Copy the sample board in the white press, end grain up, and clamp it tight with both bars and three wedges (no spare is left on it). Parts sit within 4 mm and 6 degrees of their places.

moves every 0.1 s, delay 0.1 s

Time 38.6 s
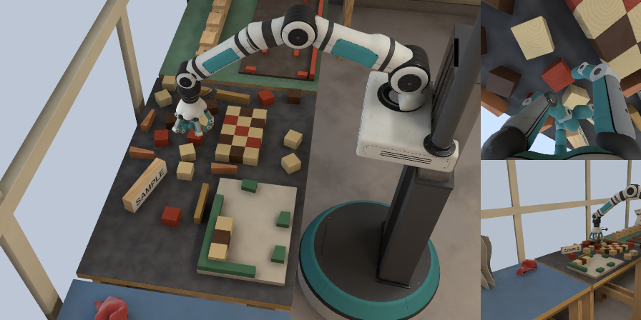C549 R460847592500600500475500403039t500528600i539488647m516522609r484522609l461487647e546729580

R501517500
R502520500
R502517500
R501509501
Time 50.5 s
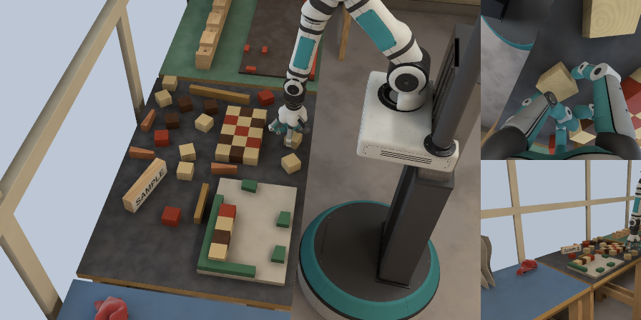C549 R547856593500600500413500550039t500528600i538487646m516522609r484522609l461488647e571694585

Ri495502501l505502501
Ri494502501l506502501
Ri494502501l507503500
Ri494502500l508502500
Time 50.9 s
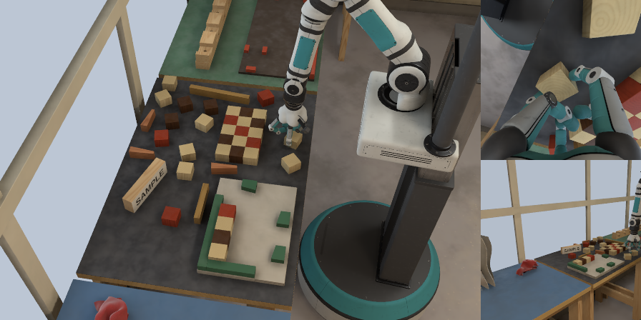C549 R547856593500600500413500550039t500528600i533490649m516522609r484522609l468490649e571694585

Ri493502500l509503498
Ri491502499l510503498
hold
Ri491501498l509501498
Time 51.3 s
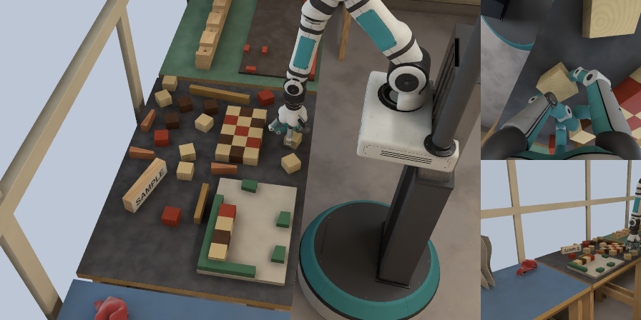C549 R547856593500600500413500550039t500528600i531491651m516522609r484522609l470491650e571694585

Rl509501497
hold
R500498500
R500486500
R501472500500499500500
R500466496500497500500
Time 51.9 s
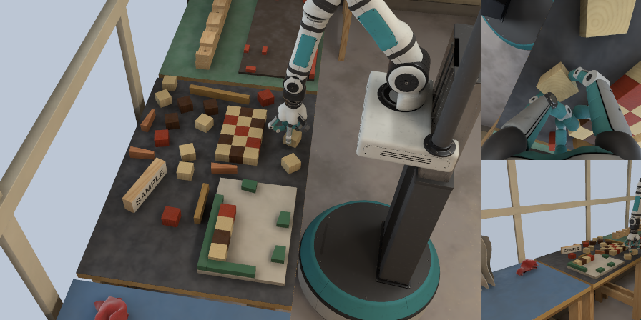C549 R547852592500600500413500550038t500528600i532491651m516522609r484522609l470491650e573692585

R495468490500493500500
R484478474500481500500
R474488458500469500500
R469493449500463500500
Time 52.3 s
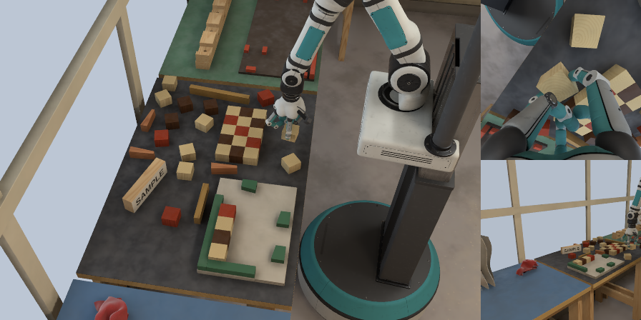C549 R542840584499600501405499531039t500528600i532491651m516522609r484522609l470491650e583684578

R467495446499461500500
R467496445499461499500
R468497445499461500500
R468496445499460500500
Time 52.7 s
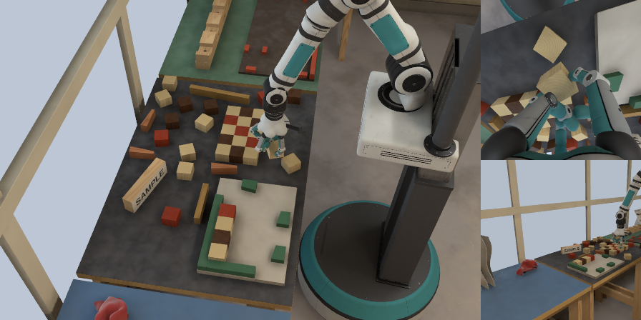C549 R527838560500600501404501473038t500528600i532491651m516522609r484522609l470491650e578686566

R467496446499460500500
R467496446499461500500
R467496446499461500500
R468496446499461501500
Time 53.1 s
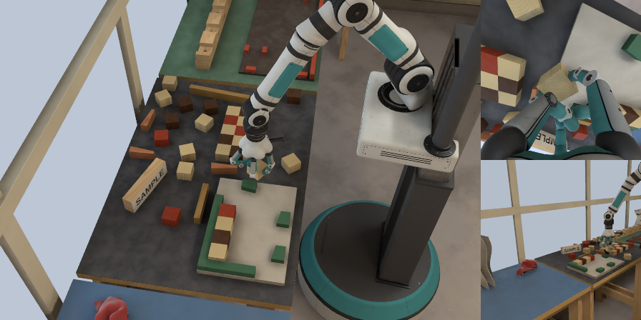C549 R512837536501600501436501423039t500528600i532491651m516522609r484522609l470491650e573692554

R470498450499464501500
R478503463499473500500
R487509478499483500500
R495507491499492501500
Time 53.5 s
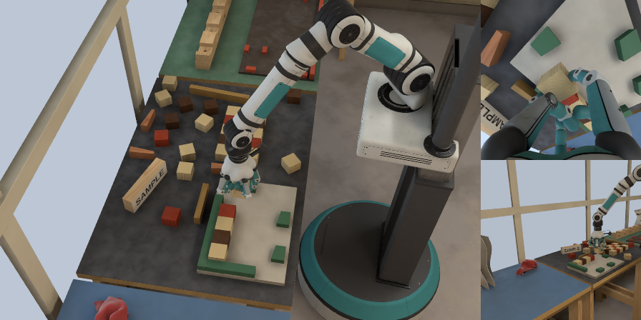C549 R500838517501600501479501402038t500528600i532491651m516522609r484522609l470491650e567701544

R499501498
hold
hold
R501509501
